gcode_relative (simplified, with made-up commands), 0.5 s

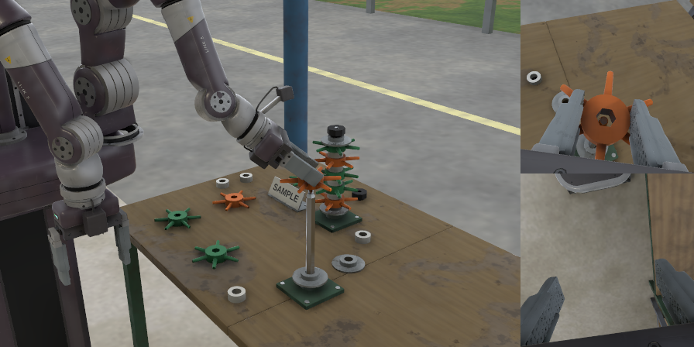R 349 25 180, 0 0 -100, 0 100 0, 94. L 420 434 265, 39 66 -64, 86 -51 0, 47. Base. Camera 1242 -243 731, -76 52 -40, 57 82 -2

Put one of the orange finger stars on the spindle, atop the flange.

T2 G91 G1 X0.4 Y0.3 Z-72.0 A0.0 B0.0 C0.0 S37.0
